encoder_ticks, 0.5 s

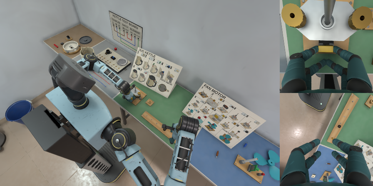R joints 117 111 -95 133 98 -106 -2, 292 -402 270, 6 6 -100, 89 44 8, 29, tips 19 -23 131, 19 23 131, -19 22 131, -19 -23 131. L joints 72 29 -102 112 -125 77 1, 399 50 40, 21 -1 -98, 2 -100 1, 29, tips 19 21 130, 19 -24 131, -19 -5 125, -19 5 125. Torso joints 686. Base. Camera -11 -386 1020, 43 35 -83, 66 -76 2
3379,3312,963,3565,3167,838,2023,29,19,-23,131,19,23,131,-19,22,131,-19,-23,131,2871,2380,892,3321,630,2921,2054,29,19,21,130,19,-24,131,-19,-5,125,-19,5,125,686,0,0,2048

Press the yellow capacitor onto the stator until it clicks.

3379,3313,963,3565,3167,838,2023,30,19,-23,131,19,23,131,-19,22,131,-19,-22,131,2869,2374,886,3326,613,2926,2069,14,19,-4,120,19,18,108,-19,14,114,-19,-14,113,686,0,0,2048
